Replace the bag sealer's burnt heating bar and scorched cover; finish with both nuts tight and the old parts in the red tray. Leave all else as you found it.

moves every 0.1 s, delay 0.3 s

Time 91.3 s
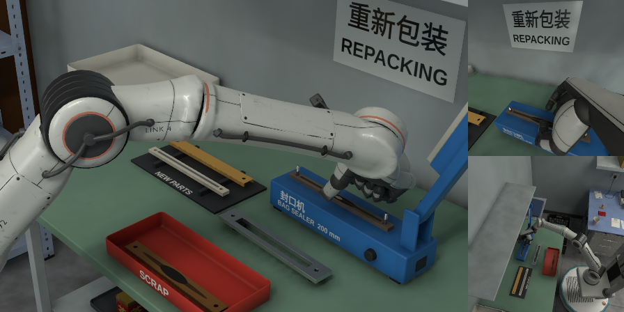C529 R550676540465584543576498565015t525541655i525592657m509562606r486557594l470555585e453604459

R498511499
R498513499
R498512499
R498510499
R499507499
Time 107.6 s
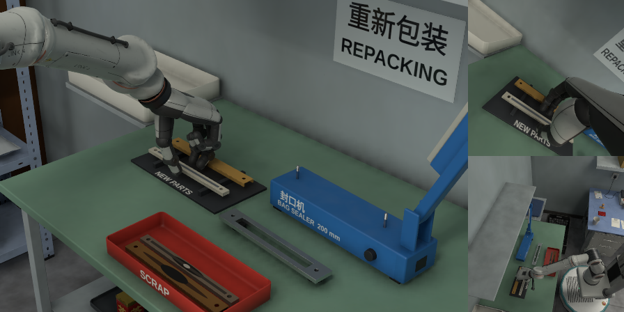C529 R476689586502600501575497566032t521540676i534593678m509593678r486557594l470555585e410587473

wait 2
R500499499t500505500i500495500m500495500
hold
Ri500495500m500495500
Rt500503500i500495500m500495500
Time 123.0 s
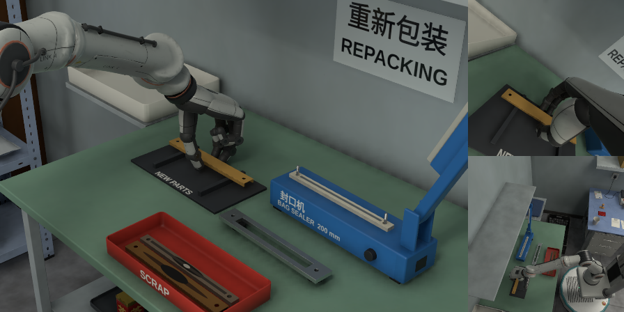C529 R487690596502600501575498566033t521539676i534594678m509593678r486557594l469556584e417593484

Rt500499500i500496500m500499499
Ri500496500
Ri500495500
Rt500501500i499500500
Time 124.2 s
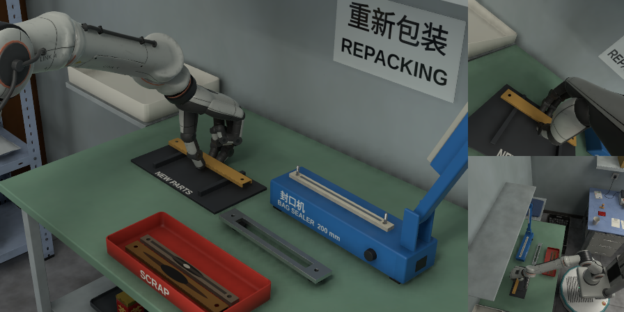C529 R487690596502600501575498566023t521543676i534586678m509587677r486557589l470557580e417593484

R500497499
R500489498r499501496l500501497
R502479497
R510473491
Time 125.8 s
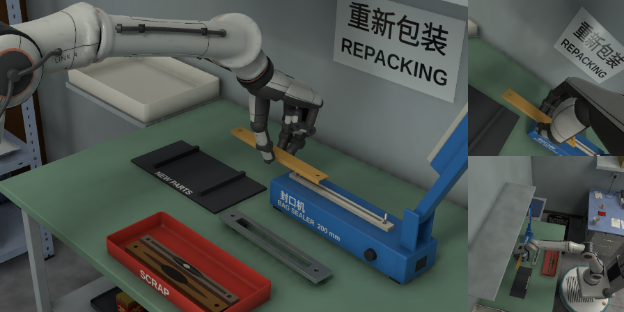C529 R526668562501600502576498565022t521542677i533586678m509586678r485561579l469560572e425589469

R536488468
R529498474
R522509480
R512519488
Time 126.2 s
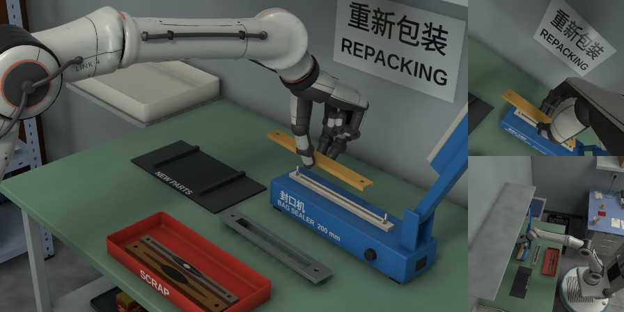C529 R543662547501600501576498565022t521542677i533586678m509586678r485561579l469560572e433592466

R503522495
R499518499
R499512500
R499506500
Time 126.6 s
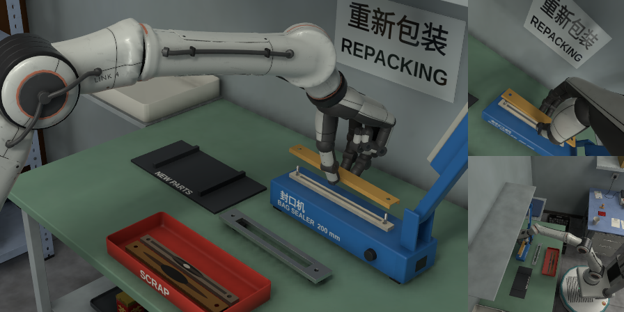C529 R549668541501600501576499565022t521542677i533586678m509586678r485561579l469560572e436594465

hold
hold
hold
hold
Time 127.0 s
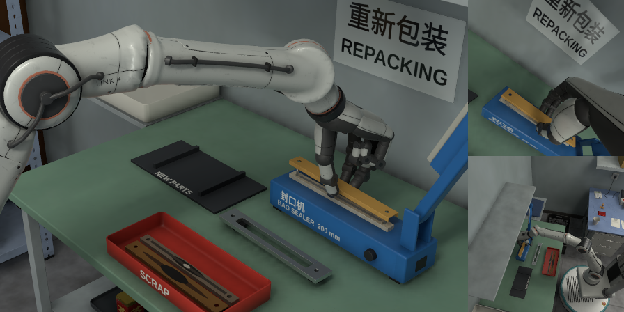C529 R549673541501600501576498565022t521542677i533586678m509586678r485561579l469560572e437594466

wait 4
R499499500
hold
Rt500511497i500495499
hold
hold
R498499500
hold
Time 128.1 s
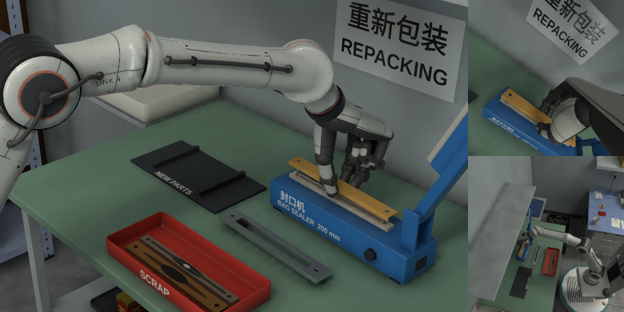C529 R549673541502600501576498565022t521543677i534586678m509586678r485561579l469560572e437594466

hold
R499500500
R499505500499500499500
R499509500
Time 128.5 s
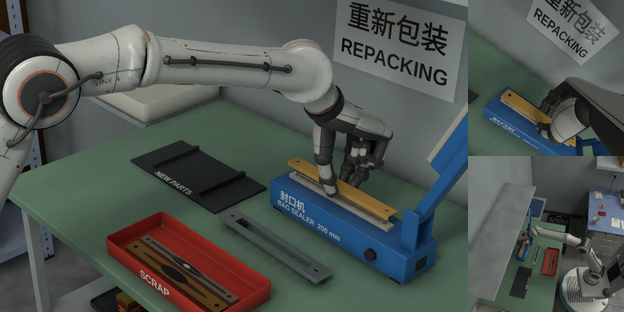C529 R549673542502600501576498565022t521543677i534586678m509586678r485561579l469560572e437594466

R498506500499500499500
hold
R499499500
hold
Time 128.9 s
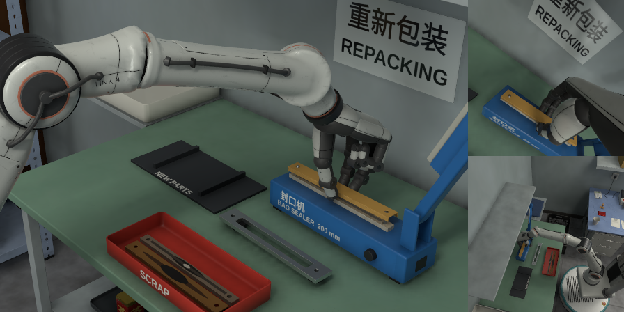C529 R549676542503600500576498565022t521542677i534586678m509586678r485561579l469560572e437594466

hold
hold
R499499499500501500500
R499499499500502500500
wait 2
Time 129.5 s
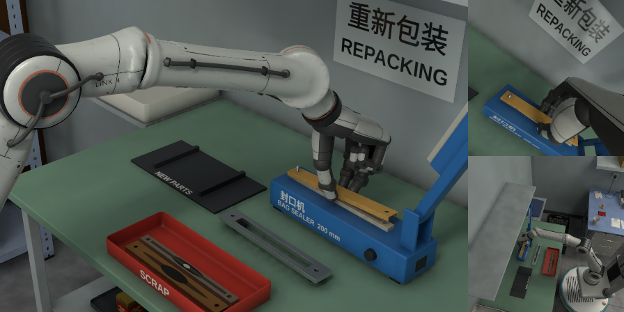C529 R549676542503600499576498565022t521542677i534586678m509586678r485561579l469560572e437594466

R499499499501500501500
R499498499502500501500
R499498499502500501500
hold
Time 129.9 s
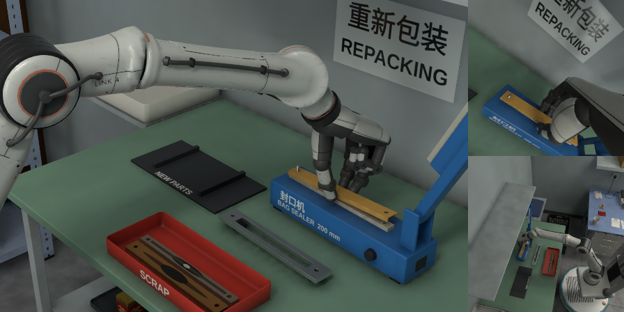C529 R549676542503600499577498563022t521542677i534586678m509586678r485561579l469560572e436594466

hold
hold
hold
R499502500
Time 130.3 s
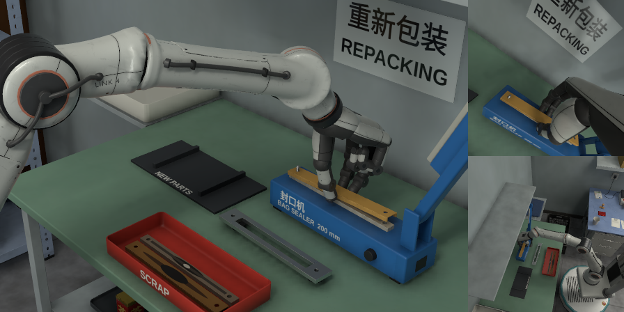C529 R549676541502600501577498563022t521542677i534586678m509586678r485561579l469560572e437594466

R499506499
R499505499
hold
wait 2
Rt502508498i499496499m500495498
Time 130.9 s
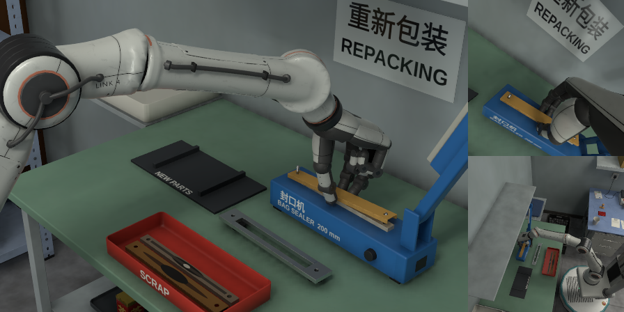C529 R549678541502600501577498563022t521542676i534586678m509586678r485561579l469560572e437594466

Rt501503499i500499499m500498499
Rt500499500i500501500m500501500
Rt500499500i500502500m500502500
Rt500499500i500502500m500502500
Rt500498500i500503500m500502500
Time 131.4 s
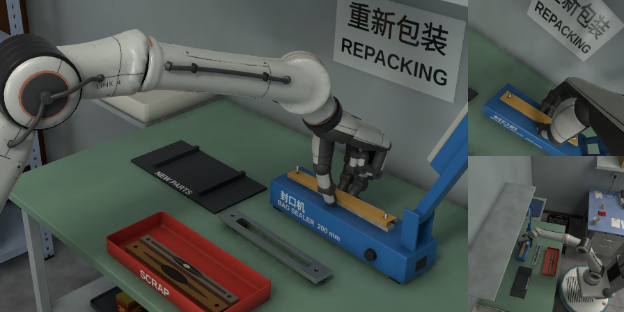C529 R549678541502600501577498563023t521542677i534586678m509586678r485561579l469560572e437594466

Rt500495500i500507500m500507500r500499502l500499502
Rt500494500i500509500m500509500l500500504
Rt501496500r500497508l501498505
Rt501499500r500498505l502497508
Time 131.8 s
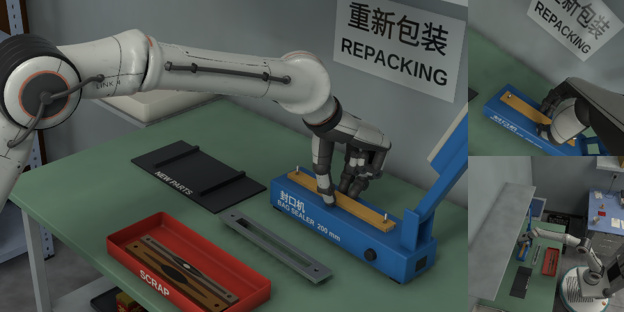C529 R549678541502600501577498563028t521540677i534589678m509589678r485561579l469560572e437594466

Rr501496506l502496505
Rr501498505l500499503
Rl500500503
Rr500500503
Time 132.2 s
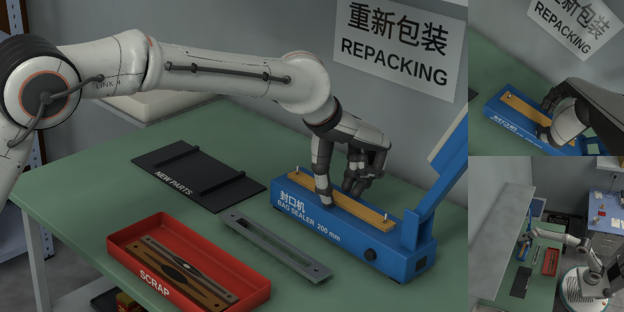C529 R549678541502600501577498563042t521535677i534598678m509598678r486558586l469558579e437594466

Rr499501502
R499497500t500497500i500503500m500503500r499501502l501499501
R500488500t500494500i500507500m500507500r500501502
R499477499t500494500i500506500
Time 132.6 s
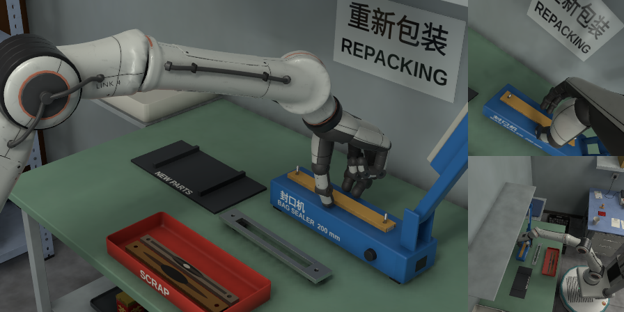C529 R549678541502600501577498563041t521535677i534598678m509598678r486556591l469556583e437594466

R492471495
R483472489
R468484480
R454499472
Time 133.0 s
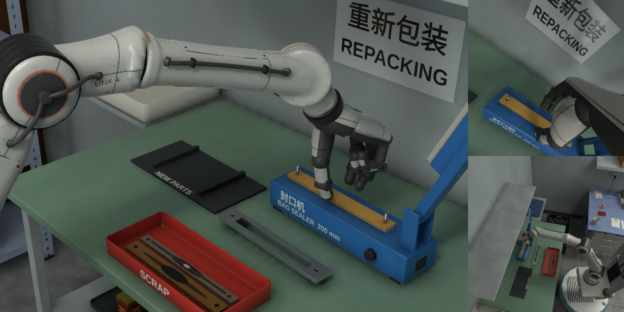C529 R549671541502600501577498563053t521529677i534604678m509604678r486557594l470555584e435593465

R449507468
R452508470500499500500
R461513475500499501500
R471519482
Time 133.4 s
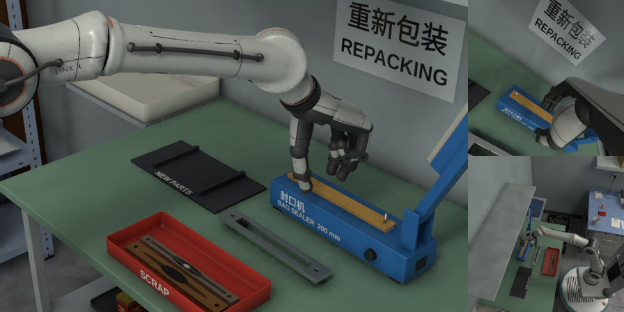C529 R536667534502600502577497563054t521529677i534604678m509605678r486557594l470555584e423586458

R482526489
R492527496
R498523499
R499515500
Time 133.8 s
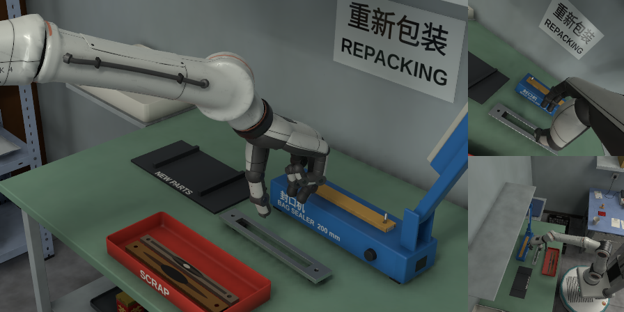C529 R520672523503600502577496564055t521529677i534604678m509605678r486557594l470555584e408581450

R499507499
hold
hold
hold
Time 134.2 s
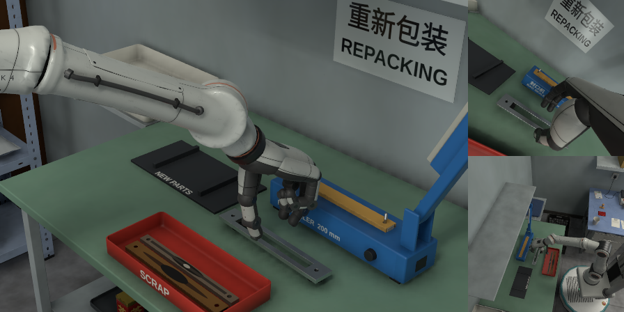C529 R518682522502600502577497564055t521529677i534604678m509605678r486557594l470555584e409581450

hold
R499493501
R498487502
R498492501500499500500
R497502501500499500500
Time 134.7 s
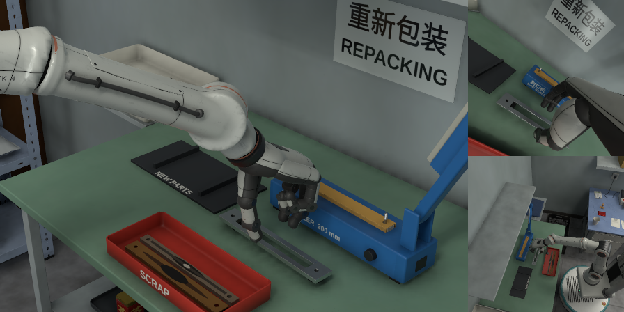C529 R518682522502600502577498564055t521529677i534604678m509605678r486557594l470555584e409581450

R498508500
R499508500
hold
R500501499
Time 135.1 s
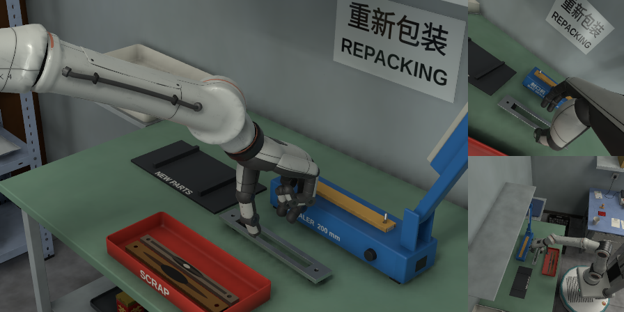C529 R517681523502600502576498564055t521529677i534604678m509605678r486557594l470555584e408581450

hold
hold
hold
R500506499
R501513498
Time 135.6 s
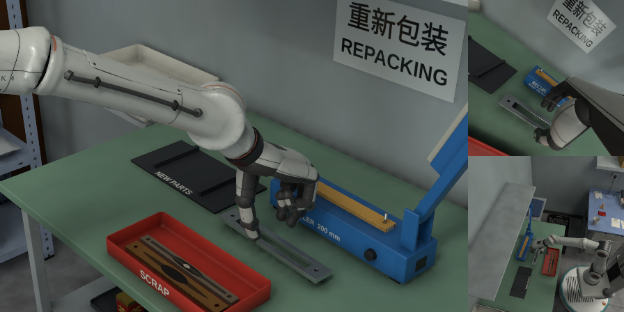C529 R517683523502600502576497564055t521529677i534604678m509605678r486557594l470555584e409581450

R502516498
R501514498
R500510499
R500508499
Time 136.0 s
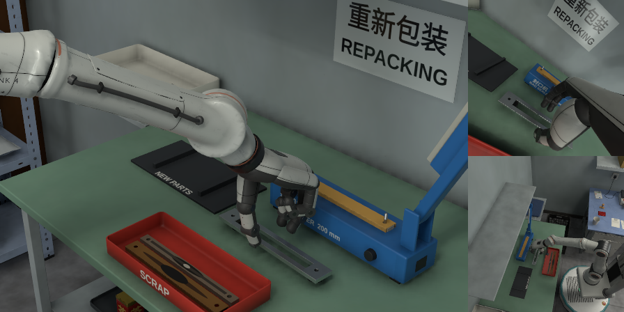C529 R517686522502600502576498564055t521529677i534604678m509605678r486557594l470555584e410582451

R500505499
hold
R499499500
R499499500
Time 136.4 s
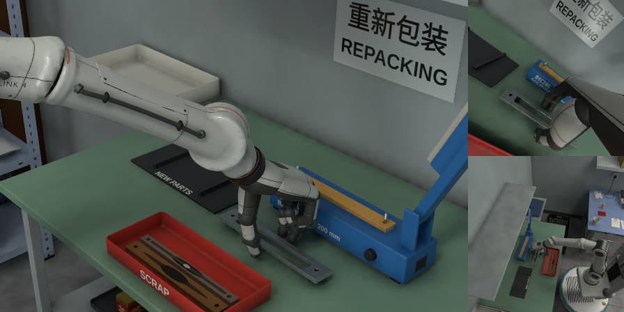C529 R518691522502600502576498564055t521529677i534604678m509605678r486557594l470555584e412582452

Rt500504500i500497500m500497500
Rt500507500i500495500m500495500
Rm500495500
Rt500505500i500495500m500495500
Rt500504500i500495500m500495500
Rt500504500i500495500m500495500
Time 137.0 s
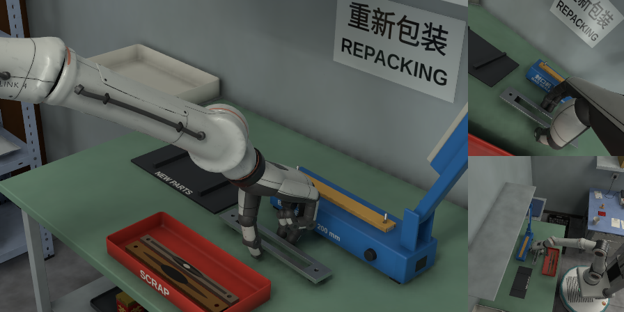C529 R518691522502600502577497564048t521532677i534602678m509602678r486557594l470555584e413582452

Rt500499500i500495500m500495500
Rt500503499i499499499m500499499
Rt501510498i499497499m500497498r500501497l500501498
Rt501518496i499495499m500495498r500500496l501500496
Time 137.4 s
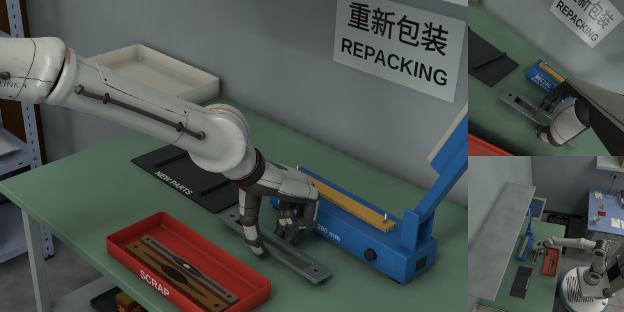C529 R518691522502600502576497564038t521537677i534596678m509596678r486557594l470555584e413582452

Rt501518496i499493499m500493498r500500496l501501496
Ri499491498m499491497r500500496l501501496
Rr499500496l501501496
Rr499500496
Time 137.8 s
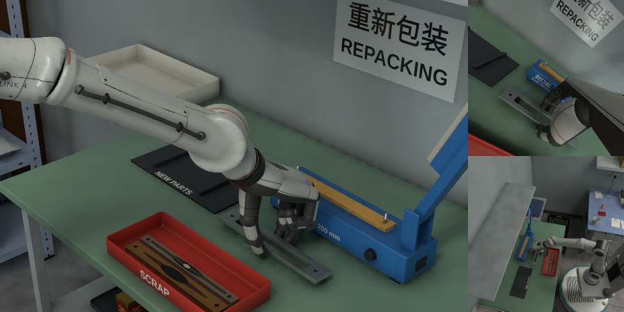C529 R518691522502600502576498564035t522539676i534596678m509596678r486557590l470556582e413582452

Rr500501496l500501497
R500497500r500501496l500501497
R500488500
R503477501r499501497l500501497
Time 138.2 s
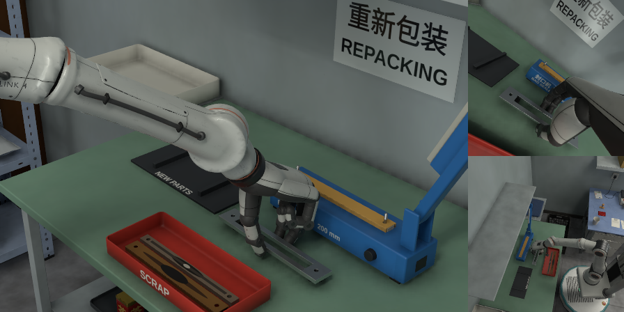C529 R518691522502600502576497564035t521539676i533595678m508595678r486557586l470557577e413582452

R511468506
R520464512
R530464519r500502499l500501499
R537466523
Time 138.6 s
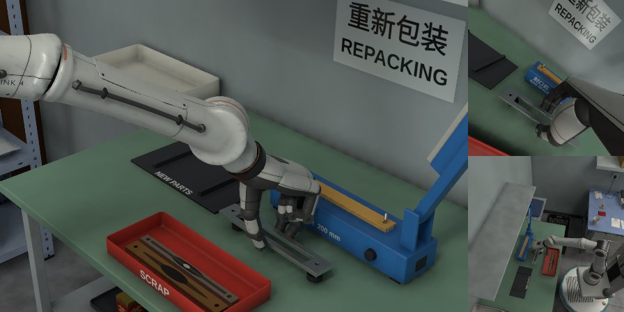C529 R518687522502600502576497564035t521539676i533595678m508595678r486558582l470558574e411582451

R541467525
R539469524r500502499
R535477521
R530487518
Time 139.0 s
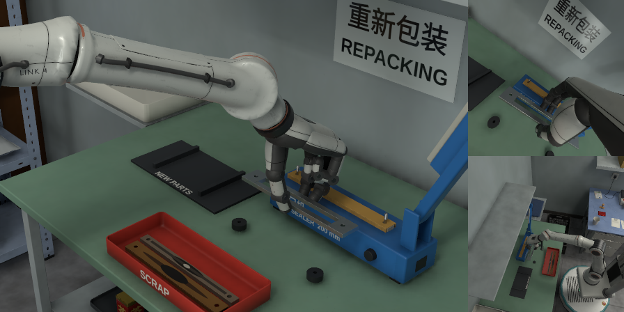C529 R531672530501600501576498565035t521539676i533595678m508595678r486560580l469560572e419584456

R519504511
R507519504
R501521500
R499514499
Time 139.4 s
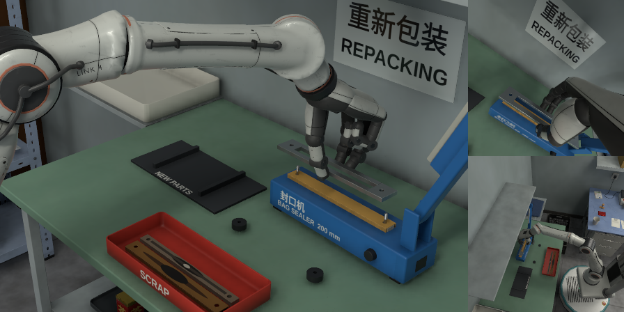C529 R546662540501600501576499565035t521539676i533595678m508595678r486561579l469560572e433592464

R499506499
hold
hold
hold
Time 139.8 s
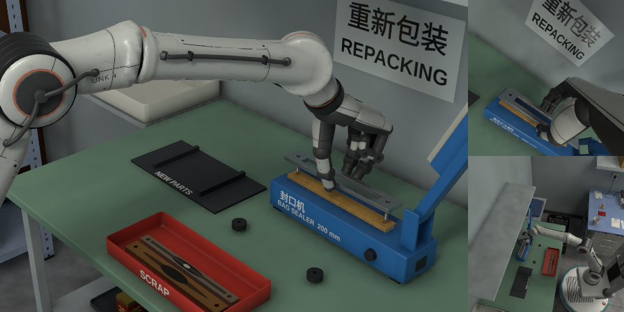C529 R548671541501600502576498565035t521539676i533595678m508595678r486561579l469560572e436593465

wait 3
R499499500
R499501501
R499503500
R499505500
R499506499
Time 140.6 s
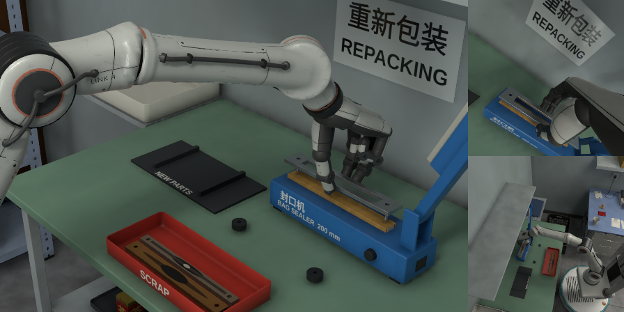C529 R548671541502600502576497565035t521539676i533595678m508595678r486561579l469560572e435593465

R499506499
R499503499
hold
hold
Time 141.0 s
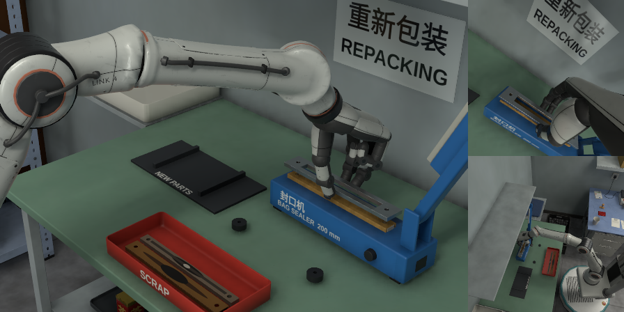C529 R548674541502600502576498565035t521539676i533595678m508595678r486561579l469560572e436593465

hold
hold
R499502500
R499506500
R499508500
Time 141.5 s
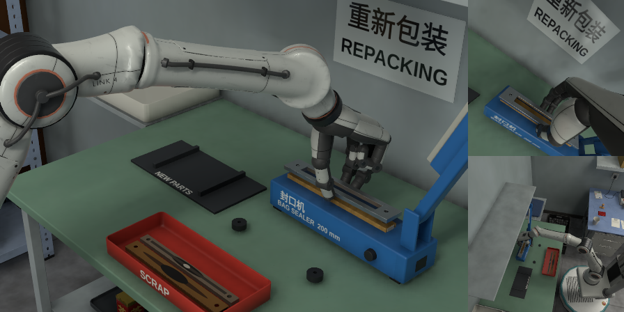C529 R548675541502600502576498565035t521539676i533595678m508595678r486561579l469560572e436593465

R499506500
hold
R499500499
hold
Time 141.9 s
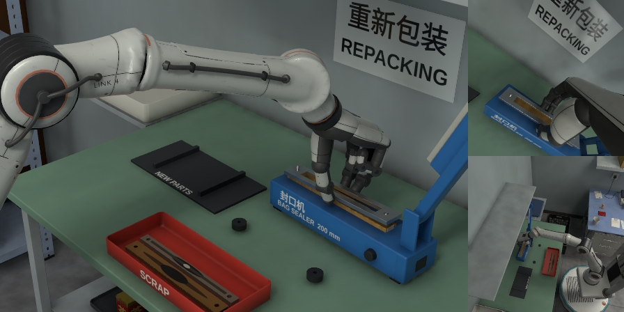C529 R548677541502600502576497564035t521539676i533595678m508595678r486561579l469560572e436594465

hold
Rt500508498i500495499m500496499
Rt500501500i500499500m500499500
Rt500499500i500501500m500501500
Rt500499500i500502500m500502500
R499500500t500499500i500503500m500502500
Rt500498500i500503500m500503500
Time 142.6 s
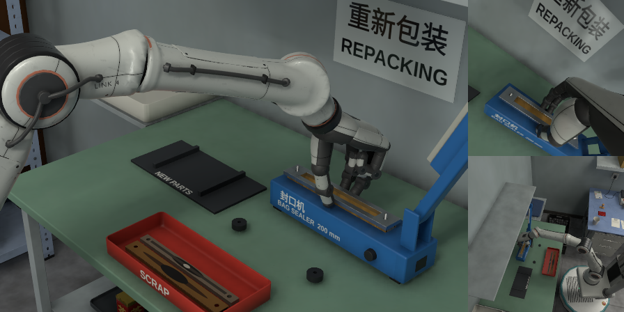C529 R548678541502600502576497564037t521537677i534595678m508595678r486561579l469560572e436594466

Rt500493500i500505500m500505500r500497504l501498504
Rt500493500r500496505l500498504
Rt501493500r500497509l501497508
Rr500499505l500499505
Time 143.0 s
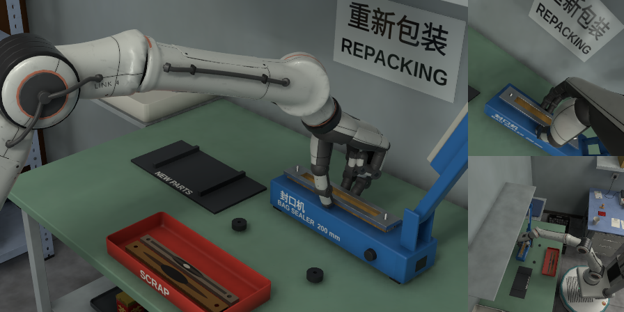C529 R548678541502600502576497564044t521534677i534600678m509600678r486560580l469559573e436594466

Rl500500504
Rr500500503l501500502
Rl501500502
Rt500500499r500500503l501500502
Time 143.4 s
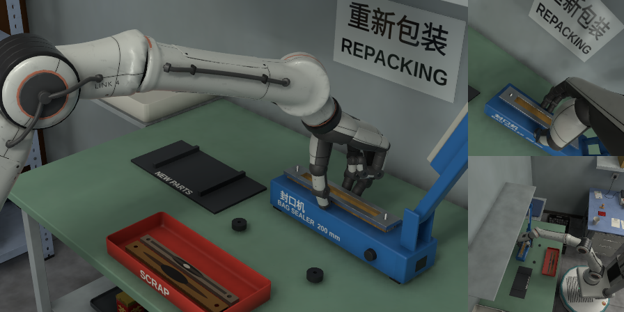C529 R548678541502600502576498564052t522528677i534602678m509602678r486557588l469556580e437594466

Rt500501500r500500503l500500502
R499494499t500504500i500497500m500497500r500500503l501499502
R500484499
R499475497t499500500i500499500m501500500
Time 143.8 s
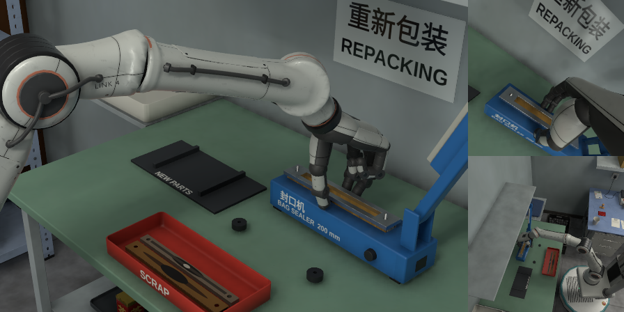C529 R548678541502600502576498564053t522528676i534602678m509602678r486557591l470557583e437594466

R496470492t500510499i499494499m500495499r500500499l500500499
R491476480499498499500t500501500i500499500m500499500r499500500l500500501
R485490465497495497500t501507499i500496499m500496499r500500499l500500499
R479504454497494496500t500497501i500503501m500502501r500500501l500500501
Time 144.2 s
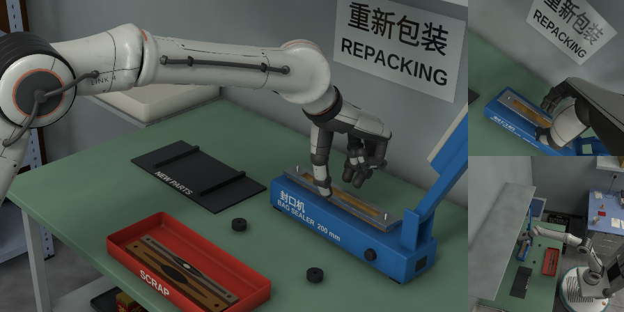C529 R548671540502600502576497564048t521531676i534600678m509600678r486557594l470556584e436593465

R477509448496494496500i500502500m500502500
R478510450496494496500
R480511455496494497500m500501500
R483514463496495498500
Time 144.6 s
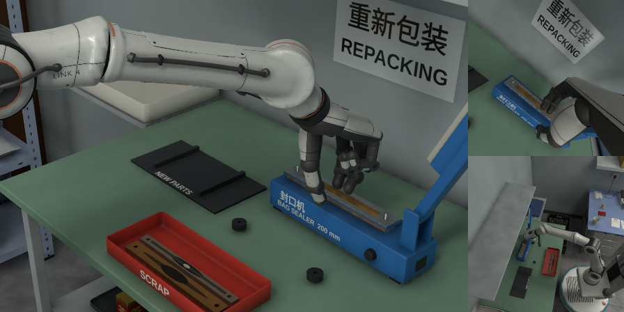C529 R542668524507600499572496570041t522536676i533598678m509598678r486557593l470556584e426587457

R488519474497496499500
R493524484
R496526492
R498523497499500500500
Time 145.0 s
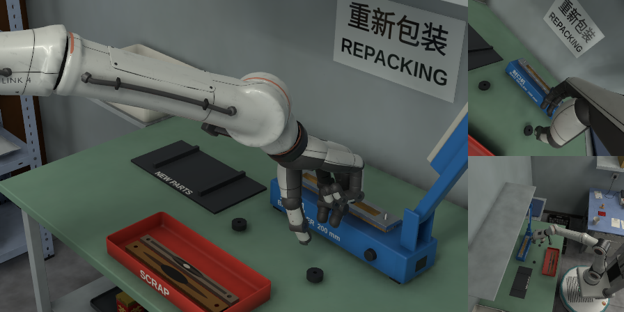C529 R534674506514599494566495575044t521534677i533599678m509599678r486557594l470556585e414582449

R499516500
R500509500
hold
R499500500
